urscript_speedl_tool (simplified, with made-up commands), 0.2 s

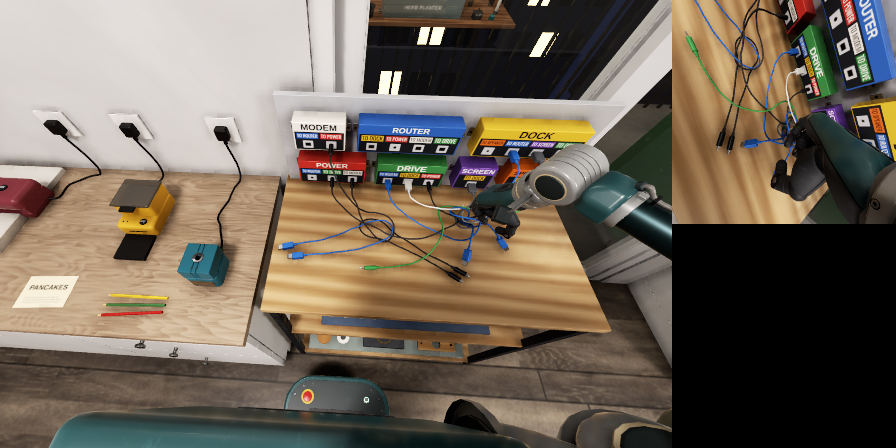R 348 524 322, 32 93 -21, -42 33 84, 11, tips 18 28 106, 17 66 108, 6 43 74, -10 40 66, -22 39 59. Base. Head 3 57. Camera 665, 0 84 54, 100 0 0

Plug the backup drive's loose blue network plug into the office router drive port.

speedl(in_tool([0.030, 0.017, 0.041, -0.01, -0.46, -0.58]), a=5)
rq_move(226)
set_thumb([0.000, 0.000, 0.000])
set_index([0.000, 0.000, 0.000])
set_middle([0.000, 0.000, 0.000])
set_ring([0.000, 0.000, 0.000])
set_little([0.000, 0.000, 0.000])
set_base([0.000, 0.000, 0.00])
set_head([0.00, 0.00])
